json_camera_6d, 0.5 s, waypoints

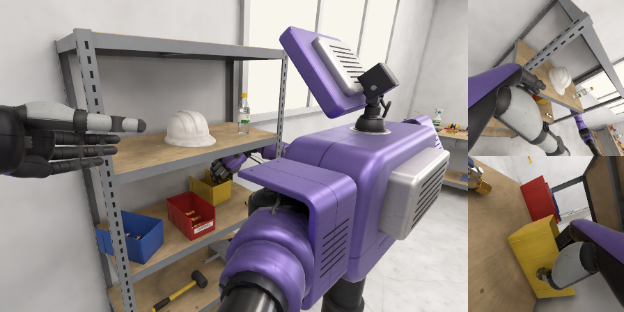R -99 167 1575, -59 73 33, -47 3 -88, 0, tips 27 67 216, 36 93 219, 8 91 218, -22 90 212, -48 93 191. L -257 -61 557, 78 -3 63, 63 2 -78, 168, tips 26 19 216, 37 -183 218, 7 -183 219, -22 -184 213, -49 -181 180. Camera 1701, 1 -94 -33
{"right": {"position": [-0.099, 0.167, 1.575], "rotation": [0.657, 0.679, -0.326, -0.466, 0.026, -0.884], "gripper": 0.000, "thumb": [0.027, 0.067, 0.216], "index": [0.036, 0.093, 0.219], "middle": [0.008, 0.091, 0.218], "ring": [-0.022, 0.090, 0.212], "little": [-0.048, 0.093, 0.191]}, "left": {"position": [-0.257, -0.061, 0.557], "rotation": [-0.015, -0.999, -0.034, 0.629, 0.017, -0.777], "gripper": 0.168, "thumb": [0.026, 0.019, 0.216], "index": [0.037, -0.183, 0.218], "middle": [0.007, -0.183, 0.219], "ring": [-0.022, -0.184, 0.213], "little": [-0.049, -0.181, 0.180]}}

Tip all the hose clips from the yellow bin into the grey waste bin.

{"right": {"position": [-0.097, 0.141, 1.565], "rotation": [0.655, 0.681, -0.328, -0.464, 0.019, -0.886], "gripper": 0.000, "thumb": [0.028, 0.088, 0.209], "index": [0.035, 0.080, 0.213], "middle": [0.008, 0.088, 0.217], "ring": [-0.021, 0.087, 0.211], "little": [-0.048, 0.092, 0.190]}, "left": {"position": [-0.256, -0.061, 0.556], "rotation": [-0.015, -0.999, -0.034, 0.629, 0.017, -0.777], "gripper": 0.168, "thumb": [0.026, 0.019, 0.216], "index": [0.037, -0.182, 0.218], "middle": [0.007, -0.183, 0.219], "ring": [-0.022, -0.184, 0.213], "little": [-0.049, -0.181, 0.180]}}
